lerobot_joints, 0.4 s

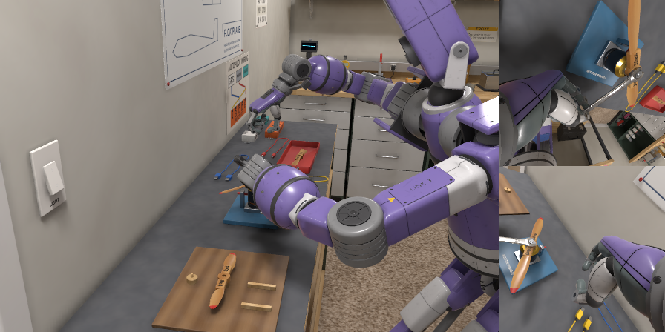R joints 146 99 -103 119 87 -69 11, 422 -395 192, 0 0 -100, 98 19 0, 11, tips 18 29 106, 17 65 108, 7 44 74, -10 40 66. L joints 94 15 -77 85 -67 73 -77, 378 -161 106, -70 -71 -5, -11 4 99, 0, tips 16 -40 124, 24 -54 125, 6 -53 124, -10 -38 58. Torso joints 418. Base. Camera 623 916 583, -11 -93 -35, -99 12 1
{"right_j1.pos": 146.5, "right_j2.pos": 98.5, "right_j3.pos": -103.3, "right_j4.pos": 119.3, "right_j5.pos": 87.2, "right_j6.pos": -69.5, "right_j7.pos": 11.5, "right_grip.pos": 11, "right_thumb_x.pos": 17.5, "right_thumb_y.pos": 28.8, "right_thumb_z.pos": 106.3, "right_index_x.pos": 17.4, "right_index_y.pos": 65.1, "right_index_z.pos": 107.8, "right_middle_x.pos": 6.6, "right_middle_y.pos": 43.6, "right_middle_z.pos": 73.7, "right_ring_x.pos": -9.8, "right_ring_y.pos": 39.9, "right_ring_z.pos": 66.2, "left_j1.pos": 93.8, "left_j2.pos": 15.1, "left_j3.pos": -76.5, "left_j4.pos": 85.3, "left_j5.pos": -66.8, "left_j6.pos": 72.8, "left_j7.pos": -76.5, "left_grip.pos": 0, "left_thumb_x.pos": 16.2, "left_thumb_y.pos": -39.6, "left_thumb_z.pos": 124.1, "left_index_x.pos": 24.1, "left_index_y.pos": -53.8, "left_index_z.pos": 125.1, "left_middle_x.pos": 5.6, "left_middle_y.pos": -52.7, "left_middle_z.pos": 124.4, "left_ring_x.pos": -9.9, "left_ring_y.pos": -38.1, "left_ring_z.pos": 58.4, "t1.pos": 418.4, "forward.pos": 0.0, "left.pos": 0.0, "turn_left.pos": 0.0}

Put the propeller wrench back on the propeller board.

{"right_j1.pos": 146.4, "right_j2.pos": 98.4, "right_j3.pos": -103.3, "right_j4.pos": 119.2, "right_j5.pos": 87.1, "right_j6.pos": -69.4, "right_j7.pos": 11.6, "right_grip.pos": 11, "right_thumb_x.pos": 17.0, "right_thumb_y.pos": 28.5, "right_thumb_z.pos": 106.7, "right_index_x.pos": 17.7, "right_index_y.pos": 65.4, "right_index_z.pos": 107.8, "right_middle_x.pos": 6.6, "right_middle_y.pos": 43.7, "right_middle_z.pos": 73.3, "right_ring_x.pos": -9.8, "right_ring_y.pos": 39.9, "right_ring_z.pos": 66.3, "left_j1.pos": 94.6, "left_j2.pos": 14.0, "left_j3.pos": -76.2, "left_j4.pos": 81.6, "left_j5.pos": -65.6, "left_j6.pos": 76.2, "left_j7.pos": -80.1, "left_grip.pos": 0, "left_thumb_x.pos": 18.0, "left_thumb_y.pos": -64.2, "left_thumb_z.pos": 113.2, "left_index_x.pos": 20.7, "left_index_y.pos": -42.0, "left_index_z.pos": 120.1, "left_middle_x.pos": 5.1, "left_middle_y.pos": -41.7, "left_middle_z.pos": 118.1, "left_ring_x.pos": -9.9, "left_ring_y.pos": -38.0, "left_ring_z.pos": 58.4, "t1.pos": 418.4, "forward.pos": 0.0, "left.pos": -0.1, "turn_left.pos": 0.0}
